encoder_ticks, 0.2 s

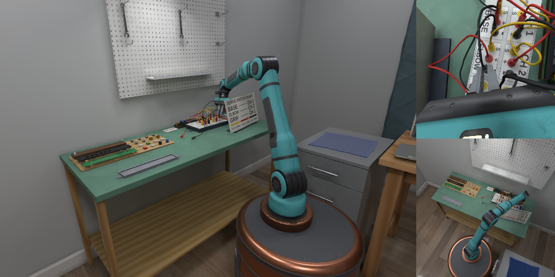R joints 25 23 88 22 94 40, 745 -230 824, -21 51 -83, 93 37 0, 10. Base. Camera -418 1000 1252, 68 -65 -34, -70 -72 -2
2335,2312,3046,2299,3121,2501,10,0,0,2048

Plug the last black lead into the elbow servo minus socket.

2335,2312,3047,2301,3120,2499,0,0,0,2048
